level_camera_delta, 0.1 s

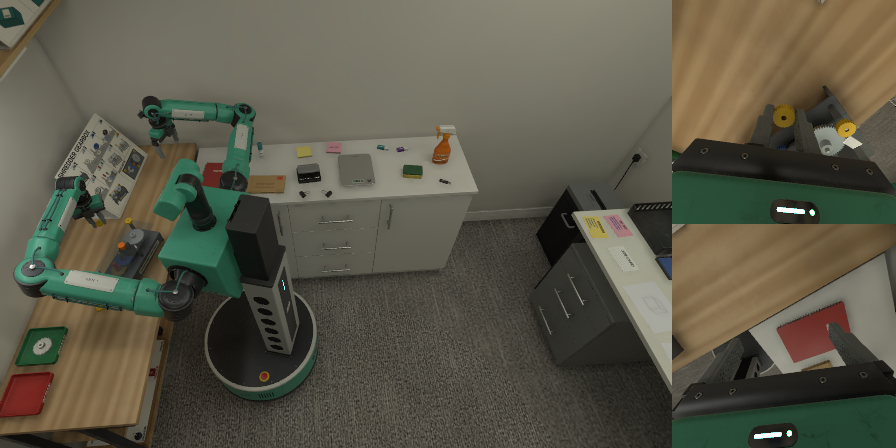R -751 1192 1362, -1 100 0, 28 0 96, 110. L -947 1244 975, 1 100 0, 88 0 47, 26. Base. Camera 1406, 0 79 61, 100 0 0

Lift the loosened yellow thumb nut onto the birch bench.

R500500500 L483550510501549501474 B500500500
